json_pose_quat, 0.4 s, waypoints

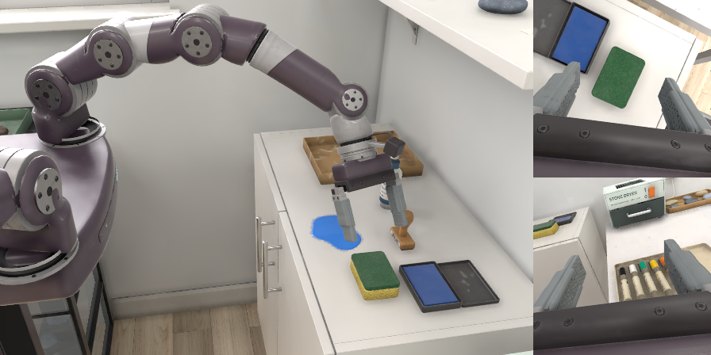R 224 -396 61, 99 -10 -7, -10 -99 -3, 94. L 605 -121 117, 14 -52 -84, -97 -26 -1, 94. Camera 303 -795 654, 14 84 -52, 99 -16 -1
{"right": {"position": [0.224, -0.396, 0.061], "rotation": [0.027, 0.730, -0.047, 0.681], "gripper": 0.094}, "left": {"position": [0.605, -0.121, 0.117], "rotation": [0.167, 0.762, -0.585, 0.223], "gripper": 0.094}}

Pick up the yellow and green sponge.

{"left": {"position": [0.607, -0.131, 0.064], "rotation": [0.171, 0.750, -0.600, 0.217], "gripper": 0.086}}
